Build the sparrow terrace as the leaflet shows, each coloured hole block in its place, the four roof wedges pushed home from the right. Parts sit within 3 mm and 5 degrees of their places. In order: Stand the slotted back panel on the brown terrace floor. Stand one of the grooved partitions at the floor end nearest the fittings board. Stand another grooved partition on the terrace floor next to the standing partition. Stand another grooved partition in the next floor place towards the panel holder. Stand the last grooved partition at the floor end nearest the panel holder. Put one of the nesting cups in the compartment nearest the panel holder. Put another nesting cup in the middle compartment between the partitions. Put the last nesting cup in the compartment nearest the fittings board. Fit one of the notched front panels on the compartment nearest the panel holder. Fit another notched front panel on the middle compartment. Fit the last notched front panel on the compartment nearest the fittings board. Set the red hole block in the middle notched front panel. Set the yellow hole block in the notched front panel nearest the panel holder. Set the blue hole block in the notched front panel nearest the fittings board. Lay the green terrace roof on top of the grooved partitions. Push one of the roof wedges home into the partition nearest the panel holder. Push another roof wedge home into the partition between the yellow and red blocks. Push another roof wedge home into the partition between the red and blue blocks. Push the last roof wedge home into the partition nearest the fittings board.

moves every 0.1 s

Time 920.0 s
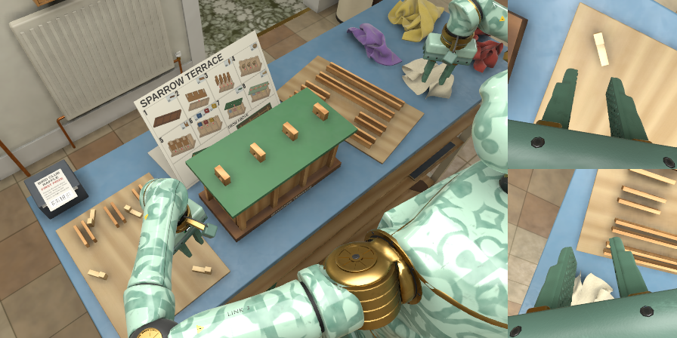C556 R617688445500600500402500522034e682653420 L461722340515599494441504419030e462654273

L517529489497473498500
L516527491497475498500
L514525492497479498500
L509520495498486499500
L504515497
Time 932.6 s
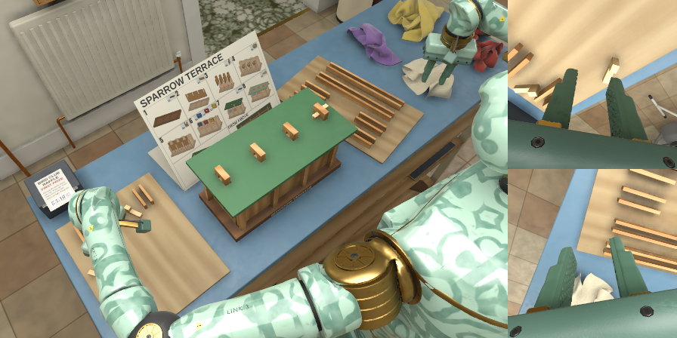C556 R617688445500600500402500522034e682653420 L410718339483598506477501403030e461656277

L467527477500506503500
L475532483500505503500
L486533490
L494531496
L498524499
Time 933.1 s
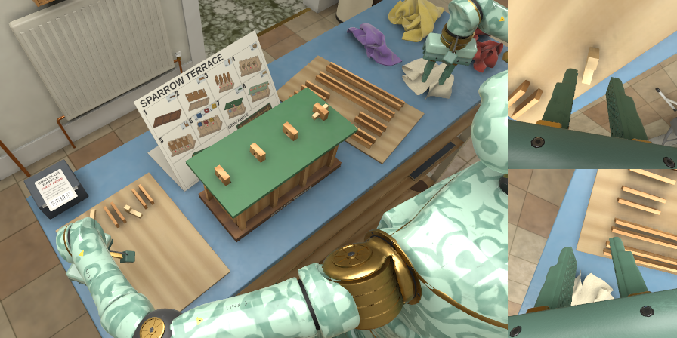C556 R617688445500600500402500522034e682653420 L401735332480598506471500404030e461662279

L500517500
L501508500
hold
hold
hold
L501509501
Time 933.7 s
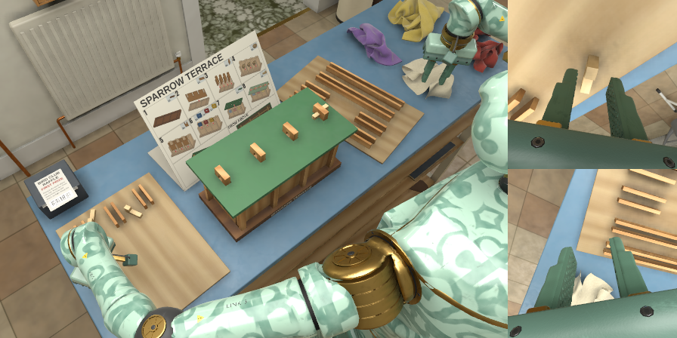C556 R617688445500600500402500522034e682653420 L401738332480598506471500404030e462664280

L501517501500501500500
L501517500
L501513500
hold
L501502500
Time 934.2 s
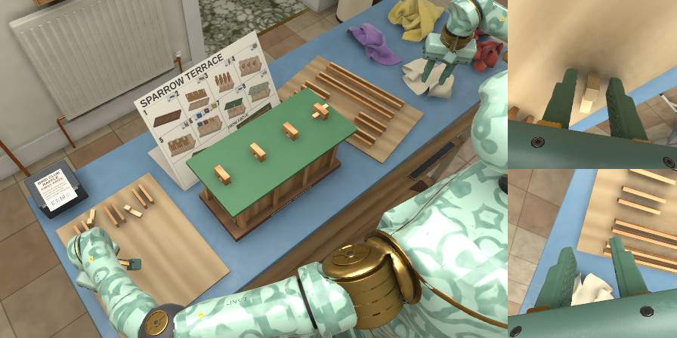C556 R617688445500600500402500522034e682653420 L401745332480598507470500405030e462667282

hold
L500500499500500500470
L500499499
hold
hold
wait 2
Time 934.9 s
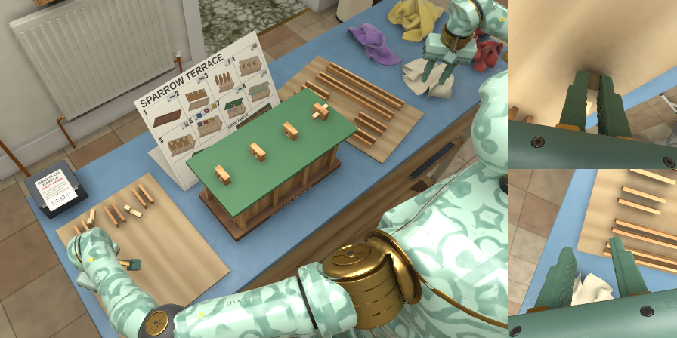C556 R617688445500600500402500522034e682653420 L401745332480598507470500405011e462667282

L500490500
L502479502
L512473508500498500500
L522471515500495499500
L529469520500493499500
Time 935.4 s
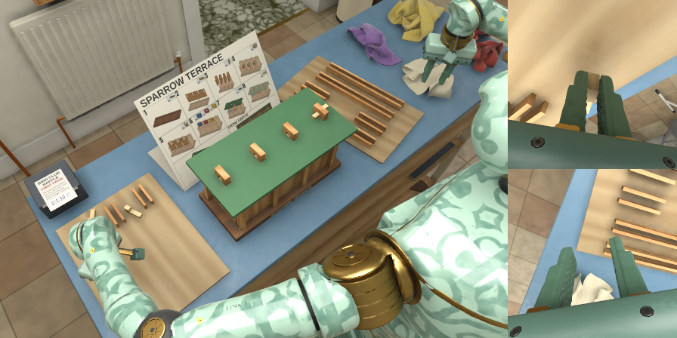C556 R617688445500600500402500522034e682653420 L406735335480598506473500404011e462662278

L533469523500492499500
L535469525500492500500
L536469525500492500500
L536469525500492499500
L535469526500492499500e497495511
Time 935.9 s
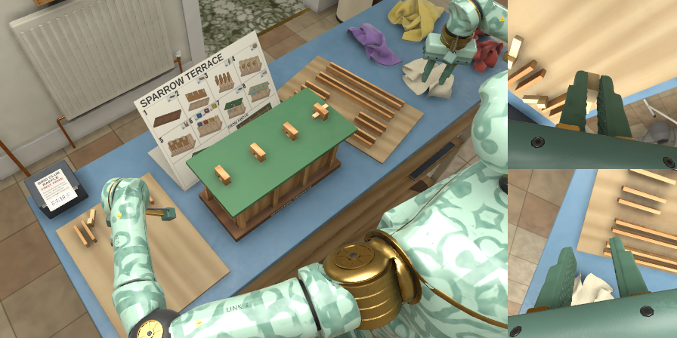C556 R617688445500600500402500522034e682653420 L424718348479598503488501401011e461658278

L535469526500492499500
L535468526500492499500
L536469525500492500500
L536469525500492500500
L535468525500492499500
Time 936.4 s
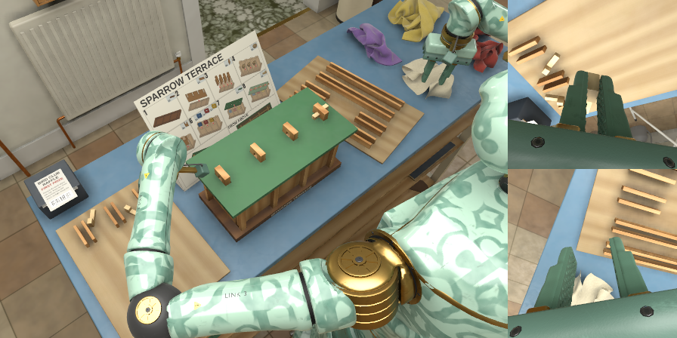C556 R617688445500600500402500522034e682653420 L443701361479598501503501400011e459656289

L535469526500492499500
L536471526500492500500
L538473526500492500500
L539476527500492500500
L540480529500491499500
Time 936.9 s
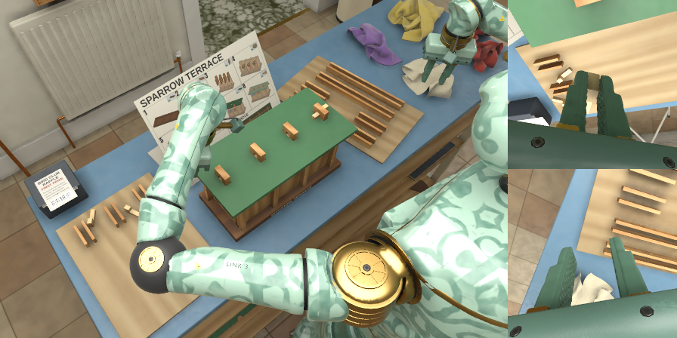C556 R617688445500600501402500522034e682653420 L463686375479598498518502402011e459649307

L541486530500491499500
L542491530500491500500
L543496529500492500500
L543501530500492500500
L543504530501492500500
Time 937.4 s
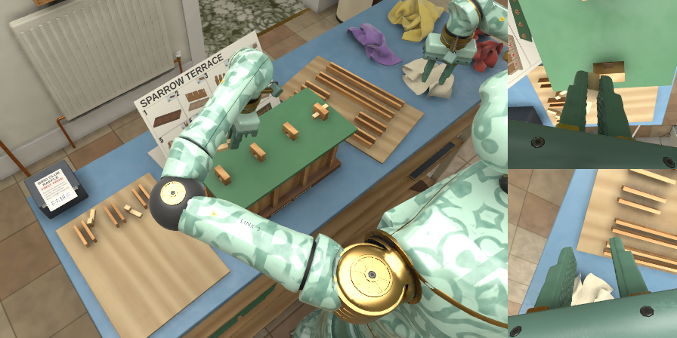C556 R617688445500600501402500522034e682653420 L486683391480598494533501406011e467640330

L543506530501492499500
L542507530501492499500e525501538
L542508530500492500500e529503538
L543508530500493500500
L543508530501493500500
